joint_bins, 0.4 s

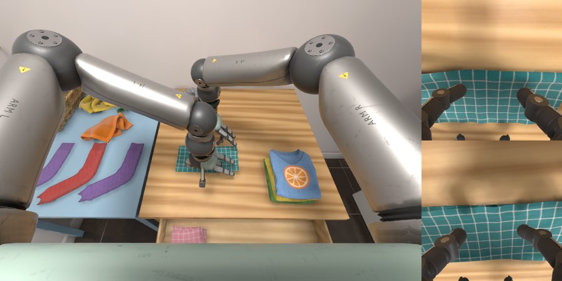R joints 97 -2 -120 68 -68 28 -110, 538 6 852, -20 0 -98, 0 -100 0, 57, tips 0 -38 145, 23 103 129, 0 37 146, -23 102 129. L joints 97 12 -113 117 -69 -14 99, 424 23 854, 19 -1 -98, 8 100 0, 57, tips 0 38 145, 23 -103 129, 0 -36 146, -23 -103 129. Torso joints 725. Base. Head 0 54. Camera 129 0 1441, 58 0 -82, 0 -100 0

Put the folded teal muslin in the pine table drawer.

120 125 124 128 136 121 135 117 128 128 128 128 128 128 128 128 128 128 128 128 118 121 123 113 132 122 132 115 128 128 128 128 128 128 128 128 128 128 128 128 127 128 128 128 128 128
